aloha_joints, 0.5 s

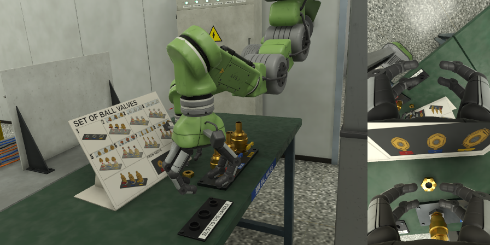R joints -51 28 20 34 150 99 -62, 411 213 50, 0 0 -100, -12 -99 0, 39, tips 18 -28 131, 18 27 131, -18 27 130, -18 -28 130. L joints 83 -4 63 54 120 148 -96, 134 642 220, 0 0 -100, 67 74 0, 37, tips 19 27 130, 18 -26 131, -18 -26 130, -18 26 131. Torso joints 848. Base. Camera -140 1168 532, 48 -83 -29, -87 -48 -8
[1.453, -0.072, 1.094, 0.945, 2.090, 2.588, -1.672, 0.29, 0.019, 0.027, 0.130, 0.018, -0.026, 0.131, -0.018, -0.026, 0.130, -0.018, 0.026, 0.131, -0.890, 0.485, 0.352, 0.598, 2.618, 1.722, -1.087, 0.31, 0.018, -0.028, 0.131, 0.018, 0.027, 0.131, -0.018, 0.027, 0.130, -0.018, -0.028, 0.130, 0.848, 0.000, 0.000, 0.000]

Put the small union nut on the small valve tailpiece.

[1.453, -0.072, 1.094, 0.945, 2.090, 2.588, -1.672, 0.29, 0.019, 0.026, 0.130, 0.018, -0.027, 0.131, -0.018, -0.026, 0.130, -0.018, 0.026, 0.131, -0.894, 0.662, 0.126, 0.464, 2.706, 1.486, -0.976, 0.23, 0.018, -0.023, 0.129, 0.018, 0.020, 0.129, -0.018, 0.020, 0.129, -0.018, -0.020, 0.129, 0.848, 0.000, 0.000, 0.000]
